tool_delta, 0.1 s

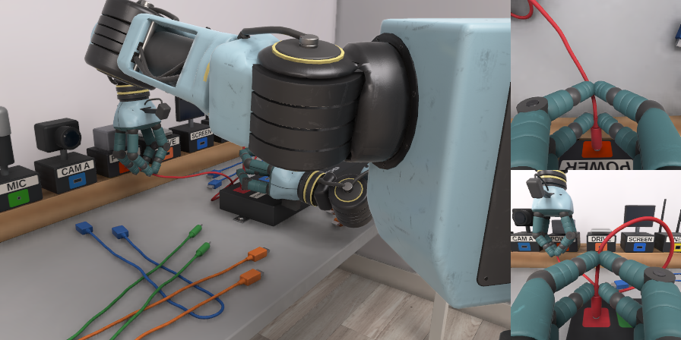R -17 274 852, -79 -10 61, 61 -1 79, 0, tips 19 -3 129, 19 10 130, -19 9 130, -19 -8 129. L -213 296 886, 9 99 -7, -64 0 -77, 0, tips 19 4 130, 19 -9 129, -19 -9 129, -19 9 129. Base. Camera 369, 0 32 95, 100 0 0

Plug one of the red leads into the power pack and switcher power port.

R496500500500499500500t500504498i500495498m500483492r500516492 L497500500500500500500t500497499i500505499m500517491r500483491 B500500500
